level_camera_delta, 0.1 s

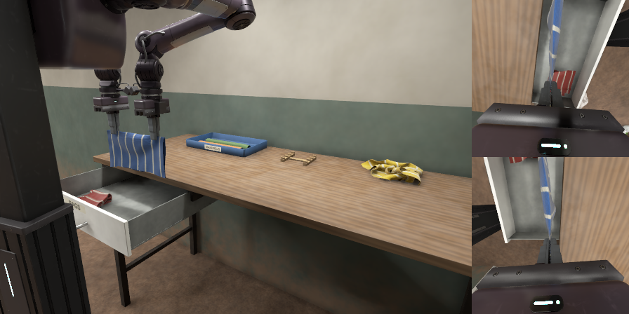R -266 193 896, 0 100 0, 48 0 88, 2. L -438 193 989, 0 100 0, -48 0 -88, 2. Base. Camera 1202, 0 28 96, 100 0 0

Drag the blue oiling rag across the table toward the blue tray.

R498503502498501501498 L499504505498502501498 B500500500
